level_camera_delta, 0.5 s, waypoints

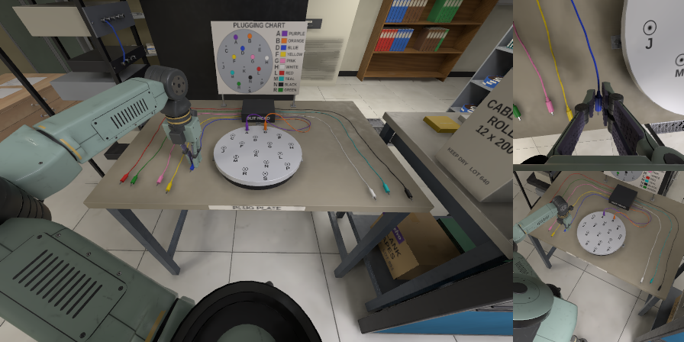R -206 412 463, 1 100 4, 99 0 -16, 11. Base. Camera 1302, 0 71 71, 100 0 0

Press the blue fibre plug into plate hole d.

R555425545554523485489 B500500500
